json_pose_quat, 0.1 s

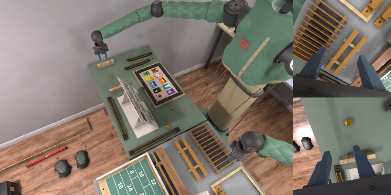R 879 -680 263, -1 0 -100, -100 -2 1, 39. L 505 409 332, -1 0 -100, 92 39 0, 58. Base. Camera 1038 435 1267, -25 -50 -83, -89 45 1
{"right": {"position": [0.879, -0.680, 0.263], "rotation": [0.001, 0.715, -0.699, -0.004], "gripper": 0.039}, "left": {"position": [0.505, 0.409, 0.332], "rotation": [0.002, -0.551, -0.835, 0.002], "gripper": 0.058}, "base": [0.000, 0.000, 0.000]}

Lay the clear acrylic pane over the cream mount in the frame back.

{"right": {"position": [0.881, -0.681, 0.259], "rotation": [0.002, 0.713, -0.701, 0.000]}, "left": {"position": [0.504, 0.409, 0.333], "rotation": [0.002, -0.551, -0.835, 0.001]}, "base": [0.000, 0.000, 0.001]}
